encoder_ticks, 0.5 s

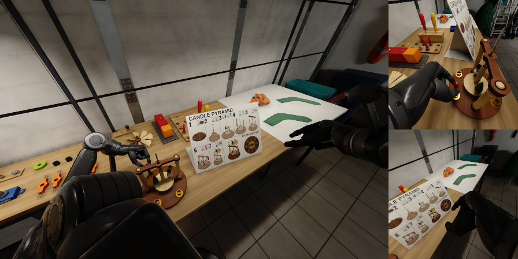R joints 72 22 -50 114 52 -84 89, 460 48 335, 1 64 -77, 100 -1 0, 21, tips 15 21 124, 15 72 126, 6 44 75, -10 40 66, -21 39 59. L joints -40 26 70 113 96 -90 -13, 159 468 102, 6 -57 -82, -99 -11 0, 2, tips 15 -33 124, 16 -56 126, 6 -45 63, -10 -43 56, -22 -42 51. Torso joints 342. Base. Head 44 39. Camera 57 62 605, 55 54 -64, 70 -72 -1
2871,2300,1475,3343,2641,1088,3058,21,15,21,124,15,72,126,6,44,75,-10,40,66,-21,39,59,1593,2341,2840,3337,3146,1026,1897,2,15,-33,124,16,-56,126,6,-45,63,-10,-43,56,-22,-42,51,342,0,0,2048,2549,2492

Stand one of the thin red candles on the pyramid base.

2871,2300,1475,3343,2641,1088,3058,22,15,21,124,15,72,126,6,44,74,-9,40,66,-21,39,59,1602,2339,2832,3320,3155,1026,1891,0,17,-51,118,20,-38,119,6,-45,62,-11,-43,56,-22,-42,51,342,0,0,2048,2549,2492
